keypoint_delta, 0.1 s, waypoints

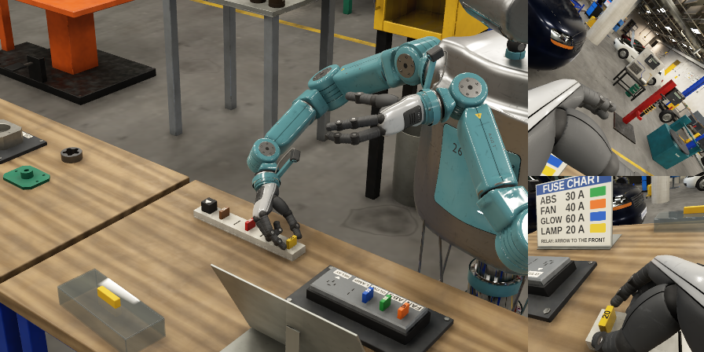R 60 997 1565, 60 64 -48, -63 0 -78, 24, tips 15 20 124, 15 73 125, 7 44 75. L 141 592 1342, -92 10 37, 35 -15 92, 96, tips 15 12 123, 21 -106 124, 4 -106 125. Base. Camera 1035, 0 47 88, 100 0 0

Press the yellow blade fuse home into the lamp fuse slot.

R500501499496500494505500506t500505500i500495500m500500499 L500500500 B500500500
